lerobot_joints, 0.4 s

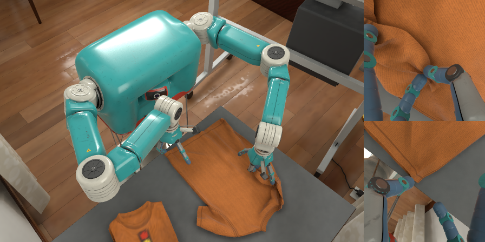R joints 96 46 -71 133 -81 87 18, 294 -103 871, 0 0 -100, -1 -100 0, 40, tips 0 -26 123, 95 0 110, 0 27 123, -95 0 110. L joints 94 32 -82 74 -84 82 -31, 542 85 812, 1 -1 -100, -1 -100 1, 0, tips 0 8 122, 76 0 122, 0 -5 119, -76 0 122. Torso joints 312. Base. Camera 760 -471 1841, -43 39 -81, 68 74 0
{"right_j1.pos": 95.5, "right_j2.pos": 46.2, "right_j3.pos": -71.1, "right_j4.pos": 133.2, "right_j5.pos": -81.1, "right_j6.pos": 87.1, "right_j7.pos": 17.5, "right_grip.pos": 31, "right_thumb_x.pos": 0.0, "right_thumb_y.pos": -26.4, "right_thumb_z.pos": 123.2, "right_index_x.pos": 94.8, "right_index_y.pos": 0.0, "right_index_z.pos": 109.8, "right_middle_x.pos": 0.0, "right_middle_y.pos": 26.5, "right_middle_z.pos": 123.1, "right_ring_x.pos": -94.8, "right_ring_y.pos": 0.0, "right_ring_z.pos": 109.8, "left_j1.pos": 94.4, "left_j2.pos": 32.3, "left_j3.pos": -82.1, "left_j4.pos": 73.7, "left_j5.pos": -84.4, "left_j6.pos": 81.9, "left_j7.pos": -30.8, "left_grip.pos": 0, "left_thumb_x.pos": 0.0, "left_thumb_y.pos": 8.0, "left_thumb_z.pos": 121.7, "left_index_x.pos": 75.7, "left_index_y.pos": 0.0, "left_index_z.pos": 121.9, "left_middle_x.pos": 0.0, "left_middle_y.pos": -4.7, "left_middle_z.pos": 119.3, "left_ring_x.pos": -75.7, "left_ring_y.pos": 0.0, "left_ring_z.pos": 121.8, "t1.pos": 312.3, "forward.pos": 0.0, "left.pos": 0.0, "turn_left.pos": 0.0}

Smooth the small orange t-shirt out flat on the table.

{"right_j1.pos": 95.5, "right_j2.pos": 46.2, "right_j3.pos": -71.1, "right_j4.pos": 133.2, "right_j5.pos": -81.1, "right_j6.pos": 87.1, "right_j7.pos": 17.5, "right_grip.pos": 32, "right_thumb_x.pos": 0.0, "right_thumb_y.pos": -26.4, "right_thumb_z.pos": 123.4, "right_index_x.pos": 96.9, "right_index_y.pos": 0.0, "right_index_z.pos": 107.8, "right_middle_x.pos": 0.0, "right_middle_y.pos": 25.9, "right_middle_z.pos": 123.2, "right_ring_x.pos": -96.9, "right_ring_y.pos": 0.0, "right_ring_z.pos": 107.8, "left_j1.pos": 95.7, "left_j2.pos": 33.1, "left_j3.pos": -81.3, "left_j4.pos": 73.6, "left_j5.pos": -83.2, "left_j6.pos": 83.4, "left_j7.pos": -31.3, "left_grip.pos": 0, "left_thumb_x.pos": 0.0, "left_thumb_y.pos": -4.0, "left_thumb_z.pos": 114.1, "left_index_x.pos": 76.3, "left_index_y.pos": 0.0, "left_index_z.pos": 121.7, "left_middle_x.pos": 0.0, "left_middle_y.pos": 8.9, "left_middle_z.pos": 110.1, "left_ring_x.pos": -75.7, "left_ring_y.pos": 0.0, "left_ring_z.pos": 121.8, "t1.pos": 312.3, "forward.pos": 0.2, "left.pos": 0.0, "turn_left.pos": 0.0}
